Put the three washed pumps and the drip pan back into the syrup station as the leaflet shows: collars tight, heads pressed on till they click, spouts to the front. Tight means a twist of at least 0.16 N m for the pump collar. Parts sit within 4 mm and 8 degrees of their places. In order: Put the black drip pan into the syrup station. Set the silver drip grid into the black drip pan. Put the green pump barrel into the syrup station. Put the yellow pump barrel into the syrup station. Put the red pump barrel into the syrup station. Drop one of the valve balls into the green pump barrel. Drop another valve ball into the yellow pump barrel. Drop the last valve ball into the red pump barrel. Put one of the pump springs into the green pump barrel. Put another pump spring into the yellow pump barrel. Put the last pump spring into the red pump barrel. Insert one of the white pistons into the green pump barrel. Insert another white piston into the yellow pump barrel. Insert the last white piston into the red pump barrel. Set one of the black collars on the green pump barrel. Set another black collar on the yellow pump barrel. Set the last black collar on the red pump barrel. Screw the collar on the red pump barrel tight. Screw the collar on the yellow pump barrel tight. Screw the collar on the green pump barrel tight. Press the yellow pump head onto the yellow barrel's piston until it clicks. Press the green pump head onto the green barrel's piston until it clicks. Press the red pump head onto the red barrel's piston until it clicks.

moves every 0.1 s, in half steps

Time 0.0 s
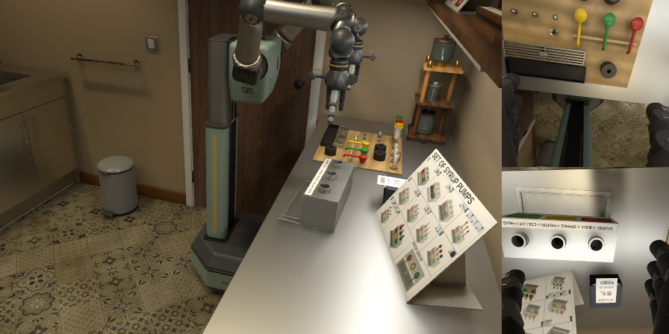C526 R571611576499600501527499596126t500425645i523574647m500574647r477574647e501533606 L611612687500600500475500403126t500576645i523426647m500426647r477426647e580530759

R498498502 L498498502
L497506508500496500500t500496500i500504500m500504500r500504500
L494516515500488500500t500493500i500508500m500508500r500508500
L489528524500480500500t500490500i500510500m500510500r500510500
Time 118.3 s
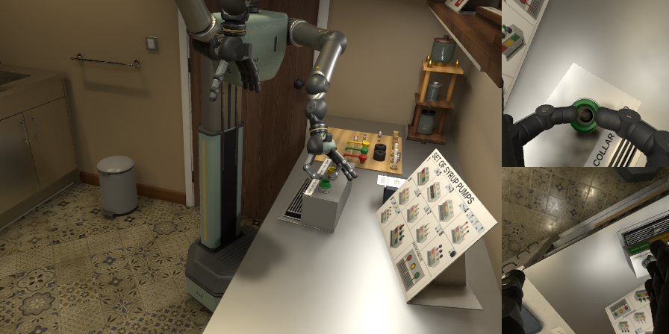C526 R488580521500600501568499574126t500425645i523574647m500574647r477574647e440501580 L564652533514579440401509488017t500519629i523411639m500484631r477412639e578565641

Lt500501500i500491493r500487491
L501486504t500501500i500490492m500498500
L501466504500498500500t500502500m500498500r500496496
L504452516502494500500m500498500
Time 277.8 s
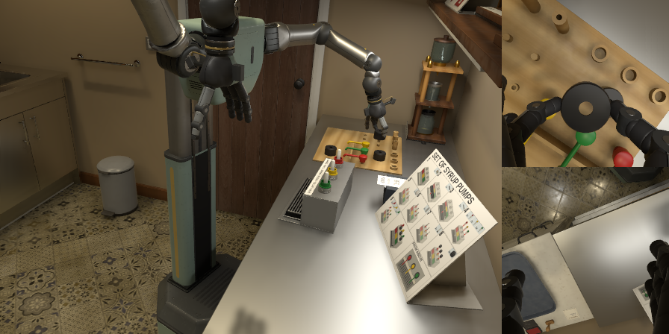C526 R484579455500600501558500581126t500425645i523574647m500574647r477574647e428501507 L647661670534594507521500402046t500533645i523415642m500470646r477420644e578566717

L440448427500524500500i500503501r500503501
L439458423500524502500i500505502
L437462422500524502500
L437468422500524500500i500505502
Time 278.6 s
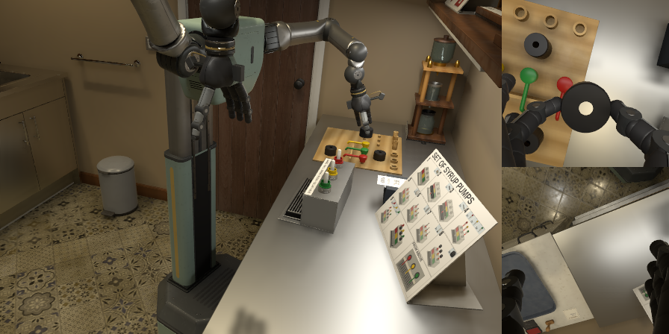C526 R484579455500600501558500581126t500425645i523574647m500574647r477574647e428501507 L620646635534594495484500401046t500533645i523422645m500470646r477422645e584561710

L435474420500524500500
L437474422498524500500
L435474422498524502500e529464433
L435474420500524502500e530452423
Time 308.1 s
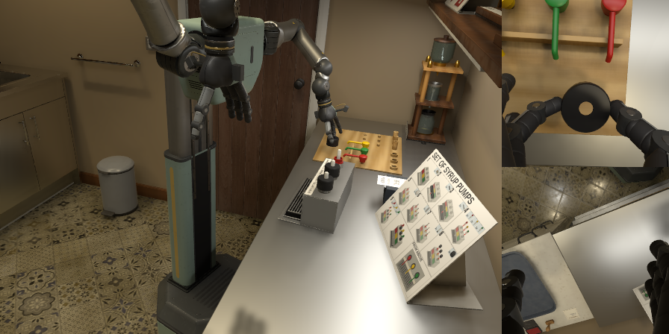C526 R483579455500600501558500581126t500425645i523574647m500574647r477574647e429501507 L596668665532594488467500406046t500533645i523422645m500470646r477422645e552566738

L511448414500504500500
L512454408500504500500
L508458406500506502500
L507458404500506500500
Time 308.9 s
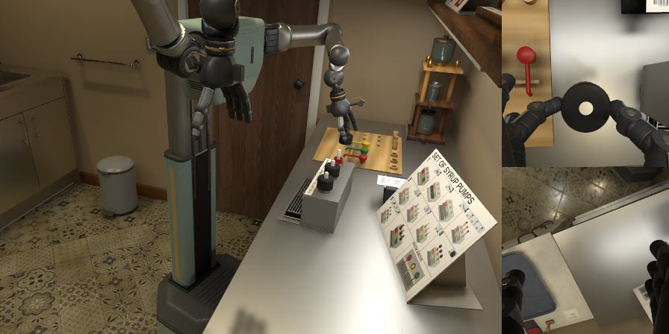C526 R484580455500600501558500581126t500425645i523574647m500574647r477574647e428501507 L599649624531594486460499408046t500533645i523422645m500470646r477422645e588564703

L477458406e550434378
L466460412500504500500e534418380
L453462420500506500500e516408381
L442462427500506500500e502408381
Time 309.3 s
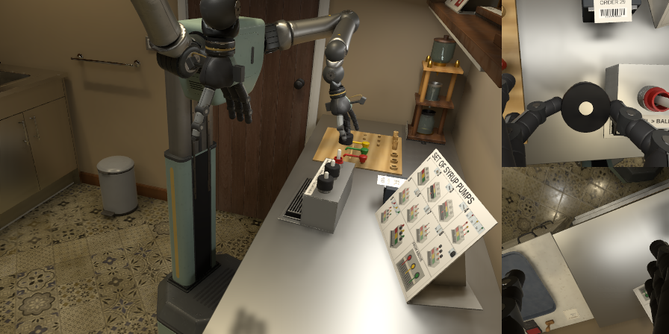C526 R484580455500600501558500581126t500425645i523574647m500574647r477574647e428501507 L593640604531594485457500410046t500533645i523422645m500470646r477422645e596547677

L431462435500506500500e493424388
L427468441e482432394
L436476446500504500500e479446404
L451488454500504500500e481468422
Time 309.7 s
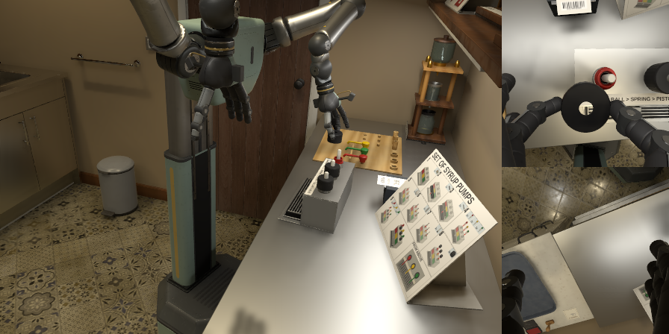C526 R483580455500600501558500581126t500425645i523574647m500574647r477574647e428501507 L578633590531594485454501411046t500533645i523422645m500470646r477422645e593532653

L473502467
L491512481500502502500
L501510494
L502502500
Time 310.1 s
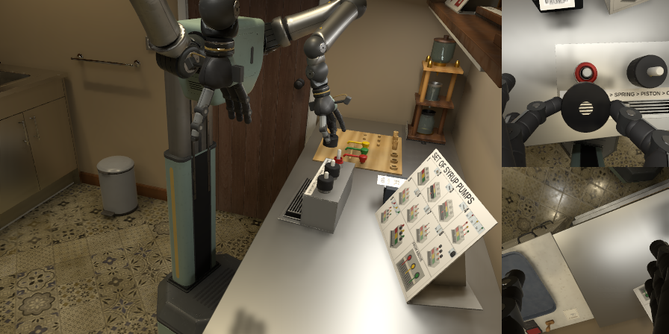C526 R483580455500600501558499581126t500425645i523574647m500574647r477574647e428501507 L575635584530594485453501412046t500533645i523422645m500470646r477422645e592531646

L498498502498500500500
hold
L500498502
L508498499
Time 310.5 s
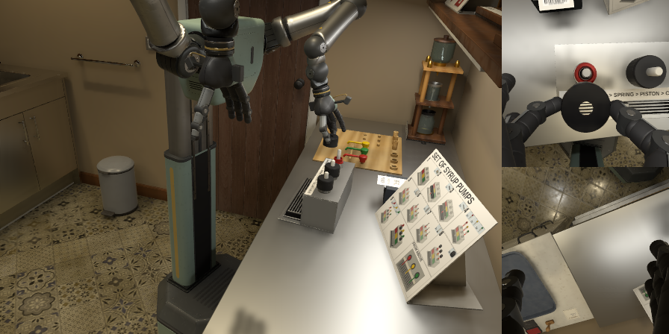C526 R483580455500600501558499581126t500425645i523574647m500574647r477574647e428501507 L575635584530594484452500412046t500533645i523422645m500470646r477422645e592531646

L515500494
L527502488
L532504486
L526504486
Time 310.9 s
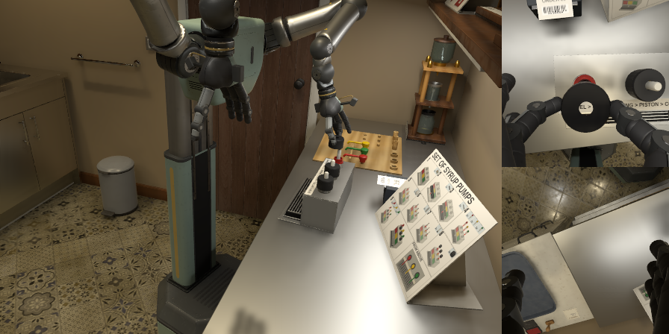C526 R483580455500600501558499581126t500425645i523574647m500574647r477574647e428501507 L580635581530594484453500412046t500533645i523422645m500470646r477422645e593533647

L519504491
L510510497
L502516502
L498524502
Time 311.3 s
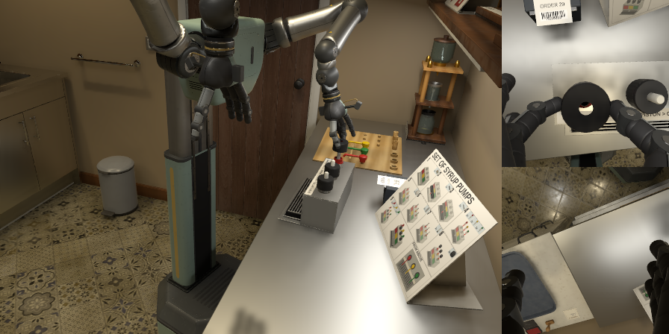C526 R483580455500600501558499581126t500425645i523574647m500574647r477574647e428501507 L583638579530594484453500412046t500533645i523422645m500470646r477422645e593535647

L498530502
L498530502
L499524504
L501510504
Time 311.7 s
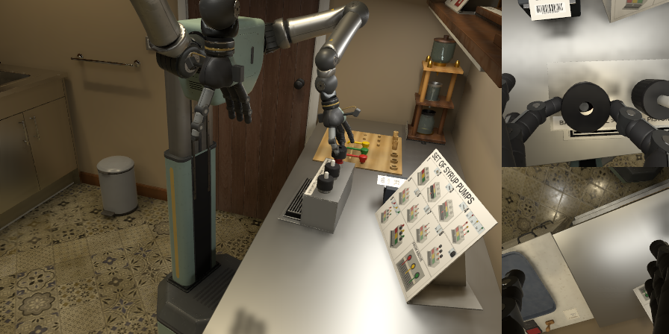C526 R483580455500600501558499581126t500425645i523574647m500574647r477574647e428501507 L583644579530594484453500412046t500533645i523422645m500470646r477422645e595539644

L499502504
hold
hold
hold
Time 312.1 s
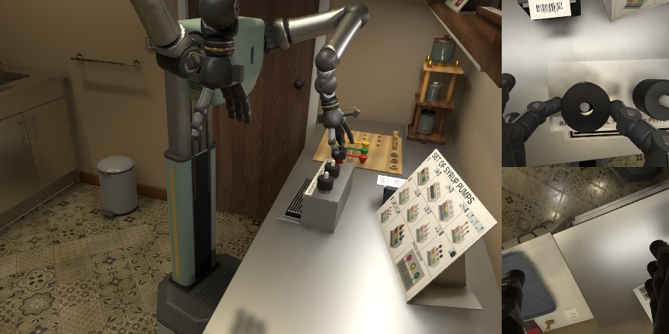C526 R483580455500600501558499581126t500425645i523574647m500574647r477574647e428501507 L583645579530594484453500412046t500533645i523422645m500470646r477422645e595540644

hold
hold
L501498504
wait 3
L499502504
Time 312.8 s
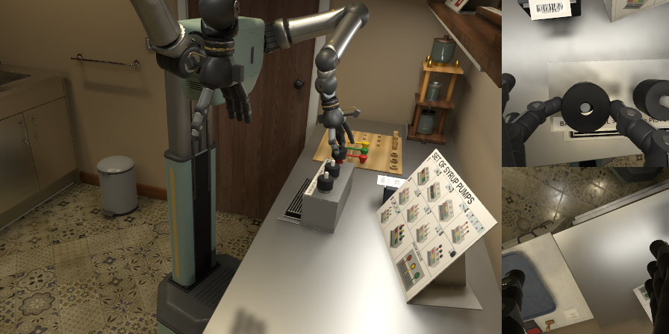C526 R483580455500600501558499581126t500425645i523574647m500574647r477574647e428501507 L583645580530594484453500412046t500533645i523422645m500470646r477422645e595540645

L499506504
L499510504
L500510502
L500510502
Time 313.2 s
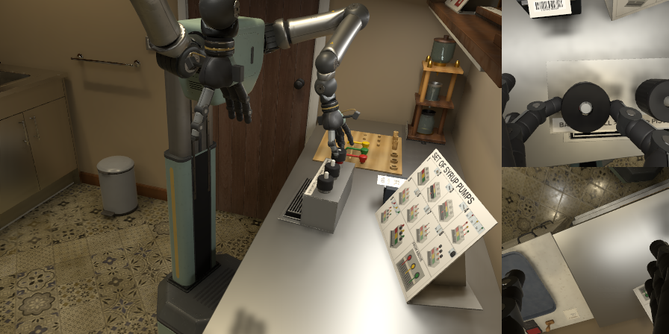C526 R483580455500600501558499581126t500425645i523574647m500574647r477574647e428501507 L583647580530594484453500412046t500533645i523422645m500470646r477422645e595541644

L501510504
L499510504
L498510502
L498510502e499502492
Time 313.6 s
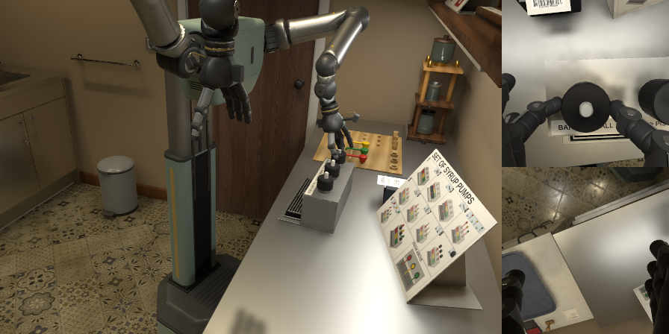C526 R483580455500600501558499581126t500425645i523574647m500574647r477574647e428501507 L583649580530594484453500412046t500533645i523422645m500470646r477422645e595543643

L500510502
L500508502
L499510504
L500498502
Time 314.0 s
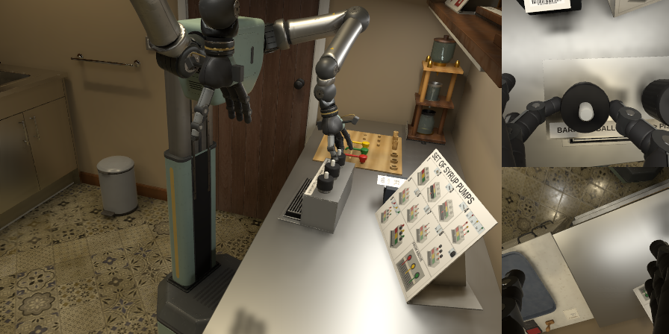C526 R483579455500600501558499581126t500425645i523574647m500574647r477574647e428501507 L583651580530594484453500412046t500532645i523422645m500469646r477422645e595543643

hold
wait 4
Lt500489498m500518496
L500496502t500495499m500508499
Lt500501500m500500501
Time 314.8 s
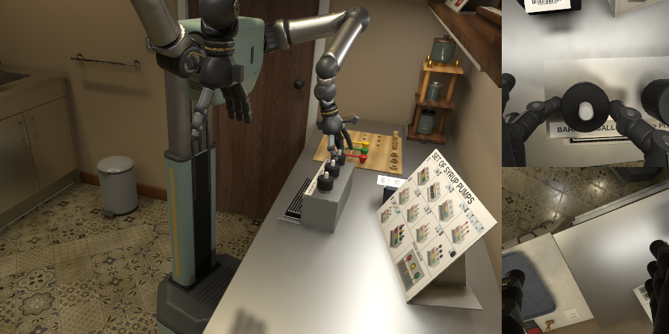C526 R483580455500600501558499581126t500425645i523574647m500574647r477574647e428501507 L583651580530594484453500412047t500533645i523422645m500468647r477422645e595543643

L500496502m500499500
L500494502t500501500
Lt500501500m500500499
Lt500502500m500499499
Lt500506500i500494497m500494500r500494497
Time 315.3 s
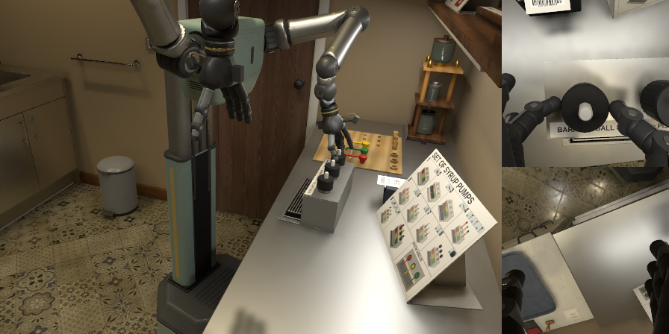C526 R483580455500600501558499581126t500425645i523574647m500574647r477574647e428501507 L583650580530594484453500412051t500535645i523422645m500466647r477422645e595543643

Lt500506500i500487493m500494500r500486492
Li500486492r500481488
L498496502i500487492m500498500
L498482502i500489493r500489492
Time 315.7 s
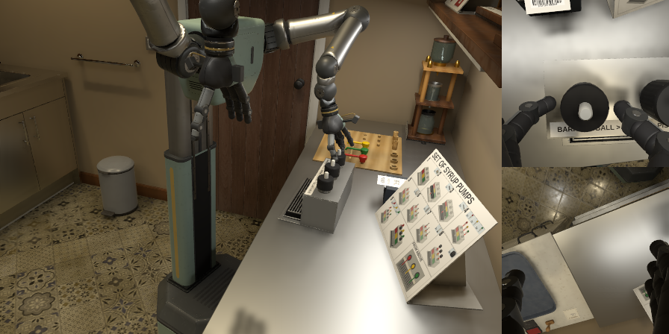C526 R483580455500600501558499581126t500425645i523574647m500574647r477574647e428501507 L583650580530594484453500412061t500540645i523408637m500461647r477405635e595543643

L499468504i500491494r500493494
L501460504i500494495r500495496
L499460504i500497497
L498474502i500497497
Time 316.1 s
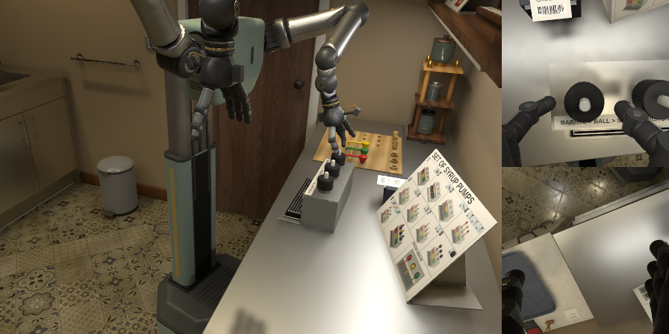C526 R483580455500600501558499581126t500425645i523574647m500574647r477574647e428501507 L583642580530594484453500412062t500540645i523401632m500461647r477398630e594538645

hold
L500500502
hold
Li500496496
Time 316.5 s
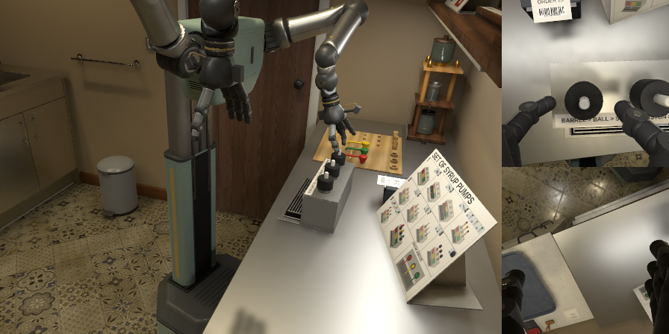C526 R483580455500600501558499581126t500425645i523574647m500574647r477574647e428501507 L583641580530594484453500412062t500540645i523400632m500461647r477398629e594537646

hold
Lt500502501i500498498m500498501r500501501
Lt500511503i500504503m500490502r500508506
Lt500519503i500513509m500478502r500518512
Lt500527501i500520512m500475500r500524515
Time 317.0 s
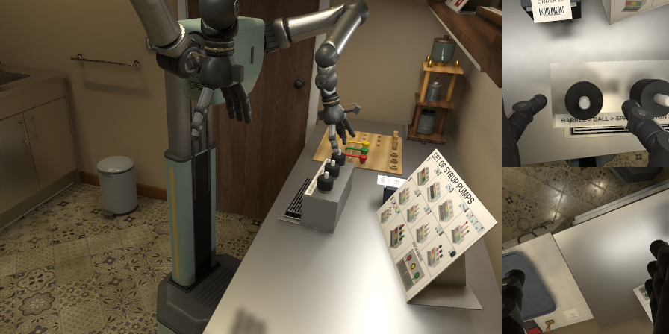C526 R483580455500600501558499581126t500425645i523574647m500574647r477574647e428501507 L583641580530594484453500412089t500553648i523411640m500446649r477409638e594537646

Lt500524498i500515508m500476498r500521511
Li500507503m500485498
Lt500510497i500500499m500492498
Lm500497499r500502501
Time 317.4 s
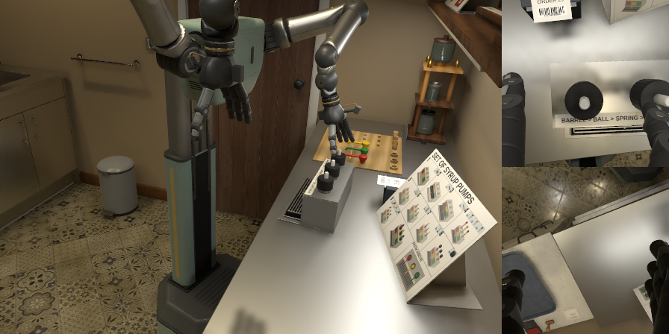C526 R483580455500600501558499581126t500425645i523574647m500574647r477574647e428501507 L583641580530594484453500412126t500572646i523427649m500427647r477426646e594537646

Li500496497
Li500495497
L501498504500496500500t500495500i500502498m500503500r500505500
L500498502500490502500t500491500i500506498m500507500r500508500
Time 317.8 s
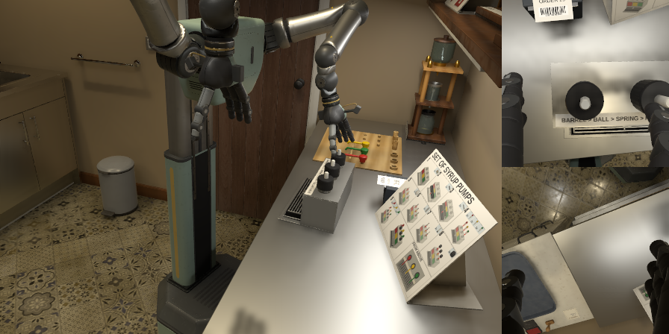C526 R483580455500600501558499581126t500425645i523574647m500574647r477574647e428501507 L583641580530594485454500411126t500572645i523429649m500428647r477429647e594537645

L498500500503482504500t500489500i500509498m500510500r500510500
L498502502503476506500t500490500i500507498m500510500r500510500
L500500502503472508500t500492500i500507499m500510500r500510500
L500500502503468510500t500494500i500508499m500511500r500511500
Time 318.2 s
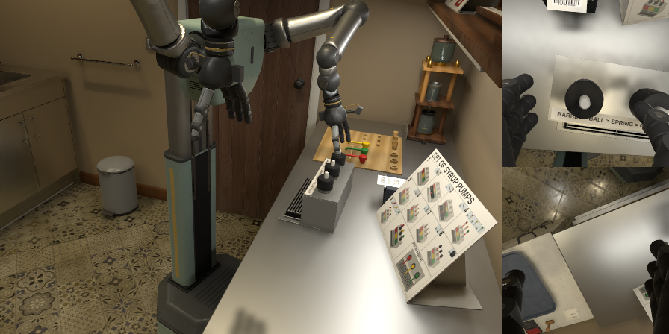C526 R483580455500600501558499581126t500425645i523574647m500574647r477574647e428501507 L583642580527596492472500404102t500561645i523440647m500441647r477442647e593538642

L500500502501466510500t500494500i500510500m500511500r500511500
L500500502501464510500t500494500i500510500m500511500r500511500
L500502502501466510500t500493500i500511500m500511500r500511500e498502488
L500502502501466508500t500493500i500511500m500511500r500510500
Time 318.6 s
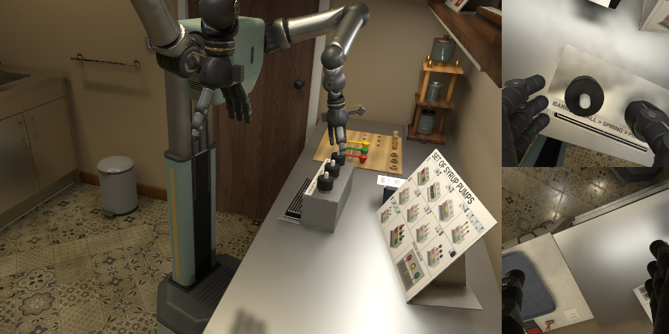C526 R483580455500600501558499581126t500425645i523574647m500574647r477574647e428501507 L583642580521598500498500400082t500554646i523452647m500455647r477455647e593539640

L500500502499466508500t500492500i500510500m500504500r500505500e493488491
L500500502499466510500t500491500i500504500m500504500r500504500
L500500502497466510500t500491500i500504500e498498498
L501502504497466510500t500501500i500501500
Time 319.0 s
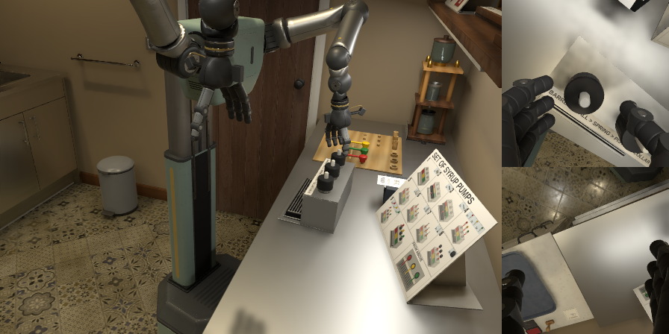C526 R483580455500600501558499581126t500425645i523574647m500574647r477574647e428501507 L583643579513599503524500403068t500546646i523459647m500459647r477460647e593537639

L501500504497466508500t500497499i500505499m500505499r500504499
L500500502497466508500t500500499i500501500m500501500r500501500
L500502502495466509500t500496499
L500502502495466509500t500499500m500499500
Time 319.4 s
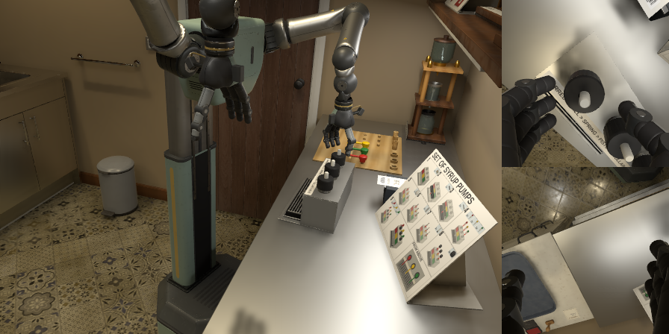C526 R483580455500600501558499581126t500425645i523574647m500574647r477574647e428501507 L583643579506600503549500413066t500544645i523461647m500461647r477461647e594540642

L501500504495468509500t500495500i500503500m500503500r500502500
L499500504495472507500t500498500i500500499m500499500r500499500
L499504504497478504500t500497500i500501500m500501500r500501500
L500508502496484503500t500499500i500498500m500498500r500499500
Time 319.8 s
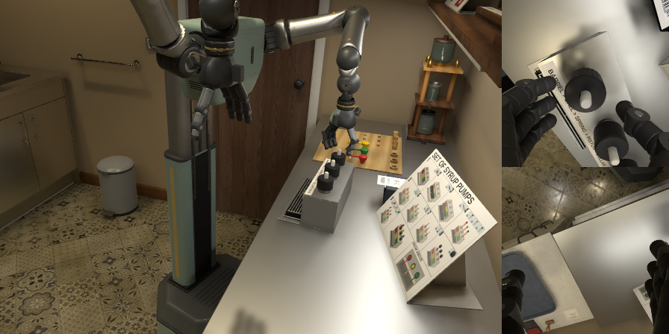C526 R483580455500600501558499581126t500425645i523574647m500574647r477574647e428501507 L583644580501600501565500424062t500542645i523462646m500462647r477461647e596543645

L500506502498468502500i500499500m500499500
L498502502500430500500
L499500504500404500500e504514503
L500498502500396500500e500500498
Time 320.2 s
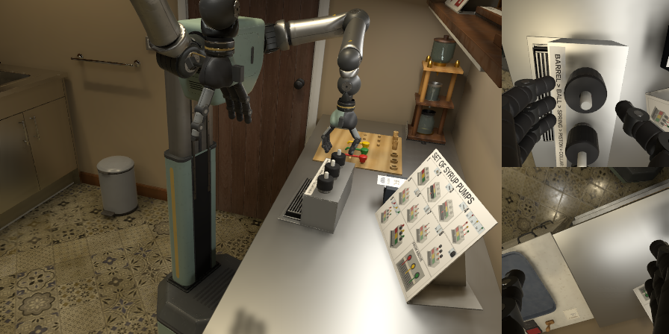C526 R483580455500600501558499581126t500425645i523574647m500574647r477574647e428501507 L583645579500600500595500469063t500542645i523461646m500461647r477461647e597546646

L501498504500394500500e497494496
L498498502500394500500
L498498502500392500500e502510498
L501500504500394500500e497494494
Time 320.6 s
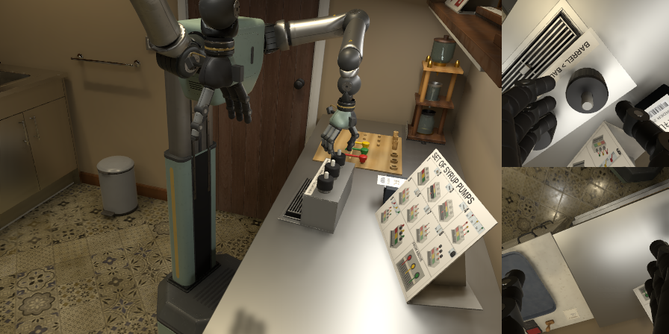C526 R483580455500600501558499581126t500425645i523574647m500574647r477574647e428501507 L583645579500600500588500547063t500542645i523461646m500461647r477461647e597546646

L501500504500392500500
L498498502500394500500e502508500
L498498502500392500500e500498498
L499500504500394500500e497492496
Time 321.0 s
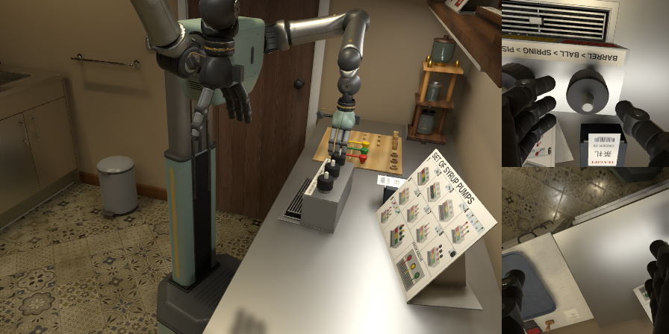C526 R483580455500600501558499581126t500425645i523574647m500574647r477574647e428501507 L583645579500600500528500596063t500542645i523461646m500461647r477461647e597545646

L499500504500394500500
L498498502500392500500e502506500
L501498504500418500500e497490496
L501498504500460500500
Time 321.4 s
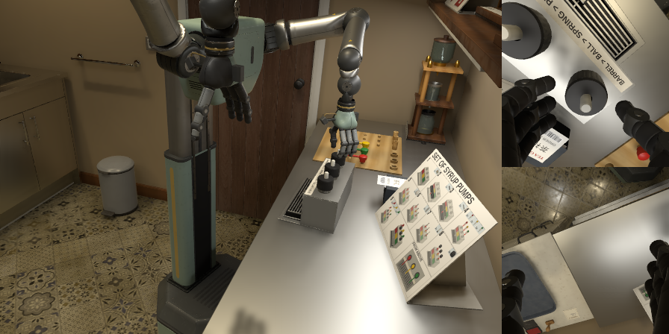C526 R483580455500600501558499581126t500425645i523574647m500574647r477574647e428501507 L583645579500600500463500593063t500542645i523461646m500461647r477461647e596545646

hold
hold
L499508504
L499518506
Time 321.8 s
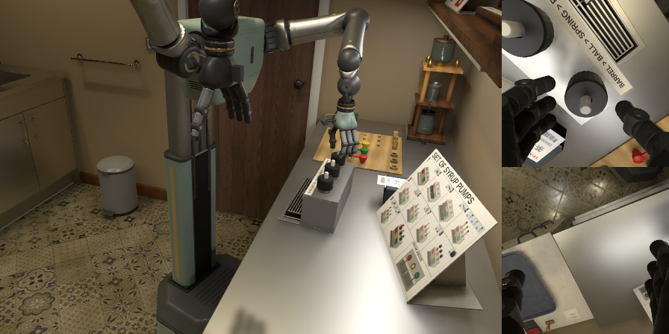C526 R483580455500600501558499581126t500425645i523574647m500574647r477574647e428501507 L583646580500600500461500592063t500542645i523461646m500461647r477461647e596545646

L501524506
L501526504
L499524504
L498518502
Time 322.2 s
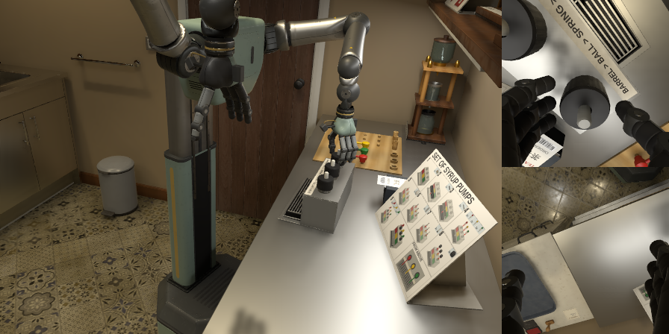C526 R483580455500600501558499581126t500425645i523574647m500574647r477574647e428501507 L583652580500600500461500592063t500542645i523461646m500461647r477461647e597548645

L498510502
Le497496492
hold
hold
